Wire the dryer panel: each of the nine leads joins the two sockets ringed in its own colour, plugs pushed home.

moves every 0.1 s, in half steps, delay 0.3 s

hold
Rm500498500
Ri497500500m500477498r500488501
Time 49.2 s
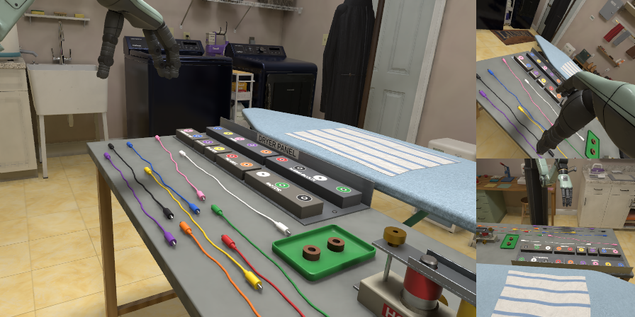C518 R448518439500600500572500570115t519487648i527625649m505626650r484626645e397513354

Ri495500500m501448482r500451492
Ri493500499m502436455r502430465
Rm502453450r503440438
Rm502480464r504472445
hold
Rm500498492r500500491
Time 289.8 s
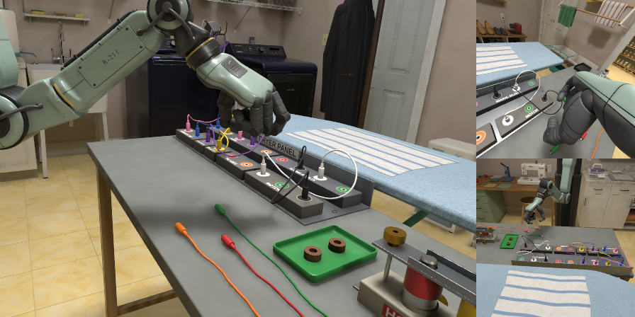C518 R510543418516594530588501452026t522525628i522587630m508552589r487548580e400538404

hold
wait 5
R499506498500494500500
R496512495502488499500
R494524489502478499500
R489538483502468499500
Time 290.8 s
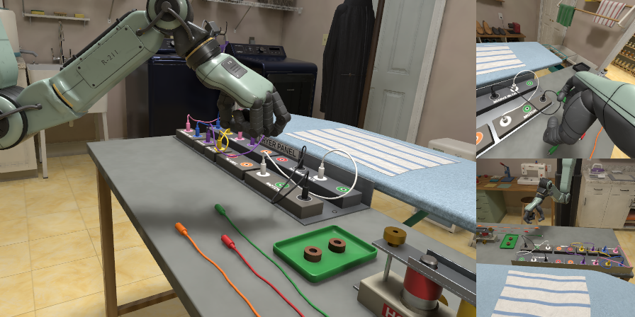C518 R510544417516594530587500451026t522525628i522587630m508552589r487548580e400538404

R487550480504456499500
R486558475506448498500
R484564472506446498500
R484566472504446499500
R485564474506446501500
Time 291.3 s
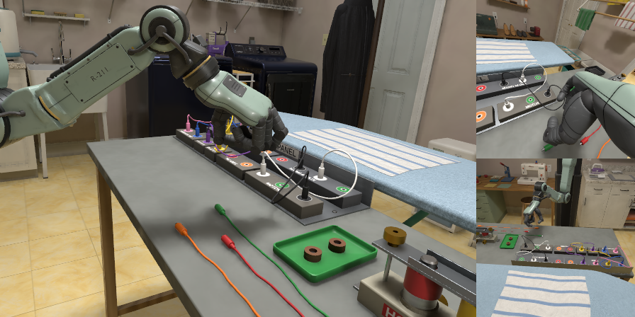C518 R507553414506593536598501481026t522525628i522587630m508552589r487548580e395539400

R484560477506450501500
R487548480504458499500
R491538485503468500500
R494526489500478500500
R495516494500486500500
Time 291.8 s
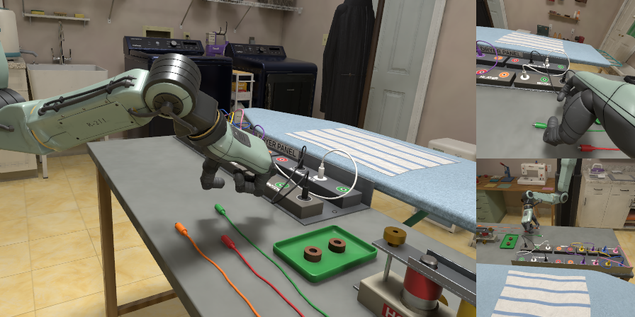C518 R502569407489591540597500526026t522525628i522587630m508552589r487548580e400538396

R498508497
hold
R500500500498500501500
hold
hold
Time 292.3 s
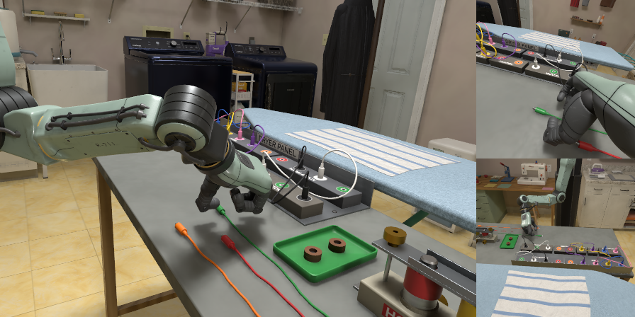C518 R500576405482590538590499544026t522525628i522587630m508552589r487548580e404537393

R495508509t500503500i500497500
R489518519t500505500i500496500
R485530527i500496500
R485536529500502500500t500503500i500496500
R489532521t500502500i501496500
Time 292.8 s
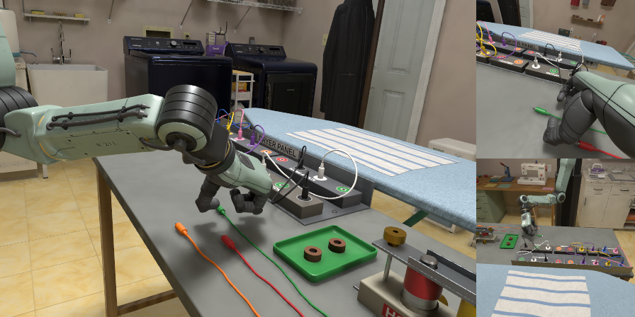C518 R500577405481591538590500544025t522526628i522587630m508552589r487548580e404537394

R495522509t500502500i501496500
R500510503t500502500i501496500
Rt499503501i500496501
R500508503t499503501i500496501
Rt499504501i500496501
